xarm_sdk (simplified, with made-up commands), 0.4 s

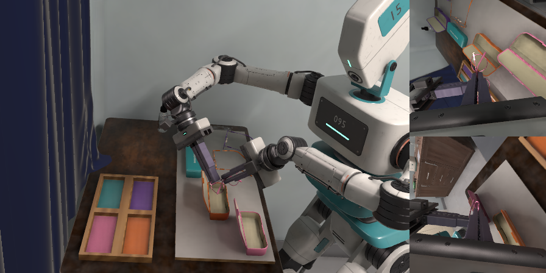R 480 -98 172, -24 67 -70, 24 -66 -71, 2. L 442 -84 174, 26 -66 -71, -22 67 -71, 4. Base. Camera 1082 894 940, -43 -76 -48, -89 44 10
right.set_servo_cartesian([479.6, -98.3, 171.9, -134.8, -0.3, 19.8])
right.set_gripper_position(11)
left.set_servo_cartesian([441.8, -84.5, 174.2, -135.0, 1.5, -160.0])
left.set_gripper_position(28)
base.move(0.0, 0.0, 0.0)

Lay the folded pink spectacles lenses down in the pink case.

right.set_servo_cartesian([479.5, -98.3, 171.8, -134.9, 0.2, 19.8])
right.set_gripper_position(157)
left.set_servo_cartesian([441.5, -84.8, 174.5, -135.1, 2.0, -160.0])
left.set_gripper_position(0)
